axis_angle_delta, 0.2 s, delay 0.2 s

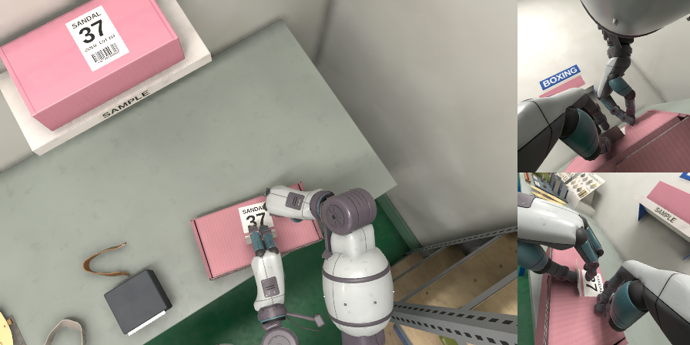R 527 -518 106, 11 -1 -99, 75 66 7, 0, tips 16 57 146, 33 51 150, 4 65 154. L 485 -438 122, 71 -18 -68, -65 17 -74, 15, tips 21 -41 153, 30 -76 155, 6 -76 154. Base. Camera 392 -375 1245, 21 -12 -97, -49 -87 0

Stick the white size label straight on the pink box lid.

right position: 0.0 -0.1 -0.5; rotation: -0.96 -0.23 0.18 0.1; thumb: 0.0 -1.0 0.3; index: 0.3 1.4 0.6; middle: 0.0 0.0 0.1
left position: 0.1 -0.1 -0.2; rotation: 0.07 1.00 0.04 0.8; gripper: 1.6; thumb: 0.0 0.1 0.0; index: 0.0 0.0 0.0; middle: 0.0 0.0 0.0
base: 0.0 0.0 0.0
